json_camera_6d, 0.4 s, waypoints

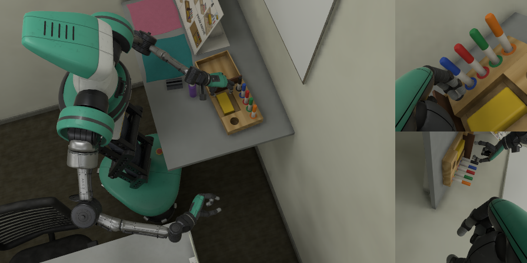R 78 289 1604, 92 4 40, -13 -91 39, 17, tips 15 24 124, 15 69 126, 6 44 74, -10 40 66, -21 39 59. L 113 -182 1873, 16 36 92, -96 27 7, 60, tips 15 -9 124, 24 -84 125, 6 -84 125, -10 -40 66, -22 -39 59. Base. Camera 1761, -4 -40 -92
{"right": {"position": [0.078, 0.289, 1.604], "rotation": [-0.379, 0.413, 0.828, -0.131, -0.910, 0.394], "gripper": 0.017, "thumb": [0.015, 0.024, 0.124], "index": [0.015, 0.069, 0.126], "middle": [0.006, 0.044, 0.074], "ring": [-0.010, 0.040, 0.066], "little": [-0.021, 0.039, 0.059]}, "left": {"position": [0.113, -0.182, 1.873], "rotation": [0.225, 0.893, -0.389, -0.960, 0.271, 0.065], "gripper": 0.060, "thumb": [0.015, -0.009, 0.124], "index": [0.024, -0.084, 0.125], "middle": [0.006, -0.084, 0.125], "ring": [-0.010, -0.040, 0.066], "little": [-0.022, -0.039, 0.059]}, "base": [0.000, 0.000, 0.000]}

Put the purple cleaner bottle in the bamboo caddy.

{"right": {"position": [0.078, 0.288, 1.604], "rotation": [-0.379, 0.413, 0.828, -0.130, -0.910, 0.394], "gripper": 0.017, "thumb": [0.015, 0.024, 0.124], "index": [0.015, 0.070, 0.126], "middle": [0.006, 0.043, 0.074], "ring": [-0.010, 0.040, 0.066], "little": [-0.021, 0.039, 0.059]}, "left": {"position": [0.066, -0.234, 1.812], "rotation": [-0.210, 0.907, -0.364, -0.970, -0.148, 0.191], "gripper": 0.060, "thumb": [0.015, -0.010, 0.124], "index": [0.024, -0.084, 0.125], "middle": [0.006, -0.084, 0.125], "ring": [-0.010, -0.040, 0.065], "little": [-0.021, -0.039, 0.059]}, "base": [0.000, 0.000, 0.000]}
